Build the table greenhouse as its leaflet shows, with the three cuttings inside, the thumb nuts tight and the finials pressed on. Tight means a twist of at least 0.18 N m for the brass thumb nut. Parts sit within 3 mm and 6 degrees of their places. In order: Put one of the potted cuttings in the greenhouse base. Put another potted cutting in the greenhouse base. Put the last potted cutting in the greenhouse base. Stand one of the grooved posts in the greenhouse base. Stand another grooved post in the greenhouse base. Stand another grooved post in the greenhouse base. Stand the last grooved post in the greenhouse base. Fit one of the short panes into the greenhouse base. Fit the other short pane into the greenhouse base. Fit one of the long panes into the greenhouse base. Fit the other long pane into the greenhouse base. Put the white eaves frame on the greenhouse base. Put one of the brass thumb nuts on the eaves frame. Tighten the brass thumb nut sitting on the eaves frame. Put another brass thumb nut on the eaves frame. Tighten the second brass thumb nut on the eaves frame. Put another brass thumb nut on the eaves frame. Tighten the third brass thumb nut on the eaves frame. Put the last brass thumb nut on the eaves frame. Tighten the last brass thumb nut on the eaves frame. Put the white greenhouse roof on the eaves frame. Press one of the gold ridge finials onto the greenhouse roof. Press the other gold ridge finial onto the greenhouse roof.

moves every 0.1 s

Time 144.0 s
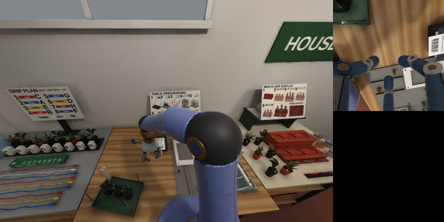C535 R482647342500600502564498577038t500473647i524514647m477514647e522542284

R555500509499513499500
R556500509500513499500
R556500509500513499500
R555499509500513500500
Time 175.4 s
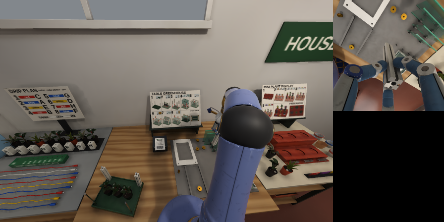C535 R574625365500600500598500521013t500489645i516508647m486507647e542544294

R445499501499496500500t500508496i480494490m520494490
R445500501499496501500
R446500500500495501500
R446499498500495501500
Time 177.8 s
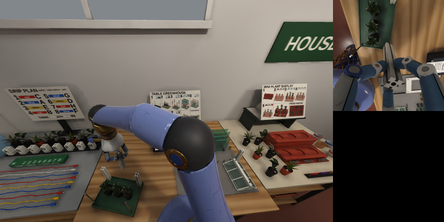C535 R443624326500600500553500585014t500490645i516509647m486507647e510544284

R454500471500487501500
R454499470500487501500
R455499470500487501500t500505498m521495489
R456500469500487501500
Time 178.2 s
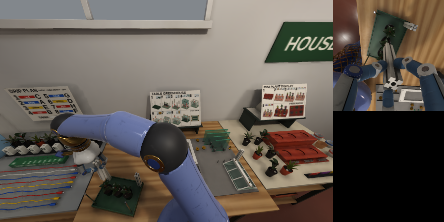C535 R421624311500600500533500594014t500489645i516509647m486507647e499550286

R458500471500488500500
R461500474500489501500
R470500479499491501500
R480500485499493501500m522495489
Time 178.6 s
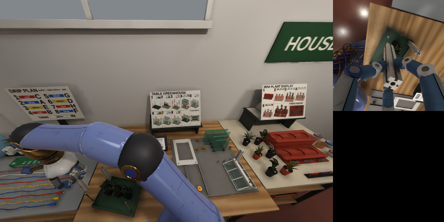C535 R406624301500600499518501598014t500489646i516509647m486507647e486557285

R490500493
hold
hold
hold
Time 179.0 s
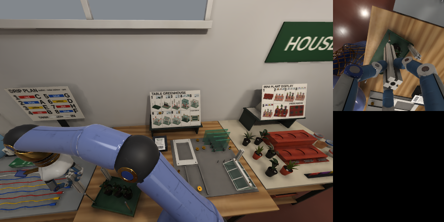C535 R404625300499600499516501599014t500489646i516509647m486507647e484559285

R498506499502500500500
R495512497504500499500
R494514496504500498500
R495512496504500498500t500505497m522496488
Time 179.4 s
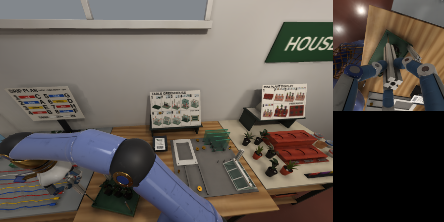C535 R402629299501600504516496599014t500489646i516509647m486507647e482560284

R498507499
hold
Rt500504498m522496489
hold
R500500500i479494489
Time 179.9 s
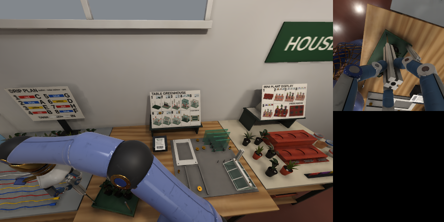C535 R402631299502600505516494599014t500489645i516509647m486507647e481561283

R500501500
R500503501
R500504501
R500504500
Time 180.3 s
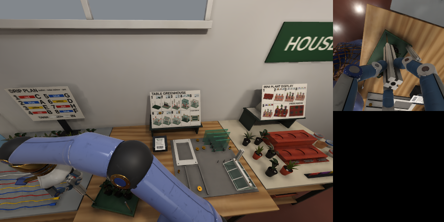C535 R402632299502600505516495599014t500489645i516509647m486507647e481561283

R500504500
R500505500
R501505500
R501505500
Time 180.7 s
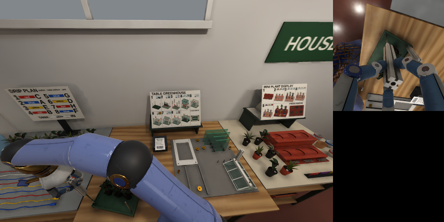C535 R402634299502600505516495599014t500489645i516509647m486507647e480561284

R500504500
R500505500
R500505500
R500504500i478495489
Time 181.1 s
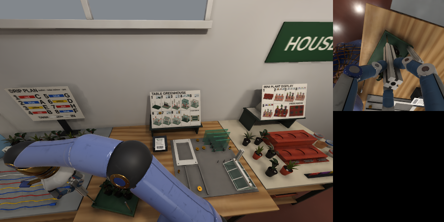C535 R402636299502600505516494599014t500489645i516509647m486507647e480562284

R500502500
hold
hold
R500513500
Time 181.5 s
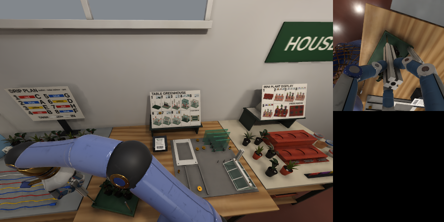C535 R402637299502600505516494599014t500489645i516509647m486507647e480562284

R500527500
R500538500
R500542500
R501542500e492511507
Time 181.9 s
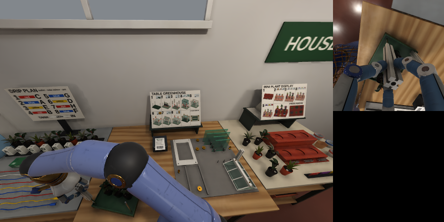C535 R401652299502600505516494599014t500489645i516509647m486507647e477565285

R501537499501500500500e492511505
R501530499502500499500e492510502
R501523499e493508500
R501512500501500500500
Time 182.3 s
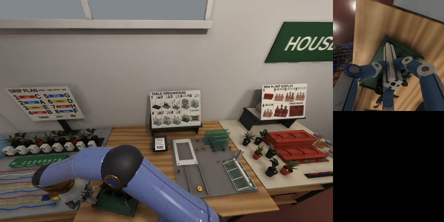C535 R402666299504600507516493598014t500489645i516509647m486507647e474570286

hold
R500499500t500503499
hold
R500500500
